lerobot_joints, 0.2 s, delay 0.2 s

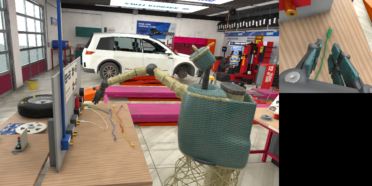R joints 121 39 31 69 108 43 39, 999 -522 86, 46 -16 -87, -31 -95 1, 25. Torso joints 515. Base. Camera 357 1366 725, 10 -96 -26, -99 -12 6
{"j1.pos": 120.8, "j2.pos": 38.8, "j3.pos": 31.1, "j4.pos": 69.4, "j5.pos": 108.4, "j6.pos": 42.7, "j7.pos": 39.5, "grip.pos": 22, "t1.pos": 515.2, "forward.pos": 0.0, "left.pos": 0.0, "turn_left.pos": 0.0}

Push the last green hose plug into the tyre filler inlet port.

{"j1.pos": 119.4, "j2.pos": 38.4, "j3.pos": 30.3, "j4.pos": 68.0, "j5.pos": 108.1, "j6.pos": 41.4, "j7.pos": 41.4, "grip.pos": 22, "t1.pos": 515.2, "forward.pos": 0.0, "left.pos": 0.0, "turn_left.pos": 0.0}
